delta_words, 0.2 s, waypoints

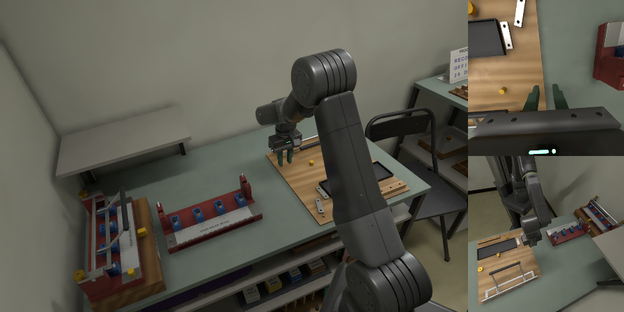R 117 735 845, -1 100 -1, -93 -1 -36, 26. Base. Camera 851, -6 63 77, 99 10 0

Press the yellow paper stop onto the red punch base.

R right 47 down 14 away 35 tipaway 0 B500500500
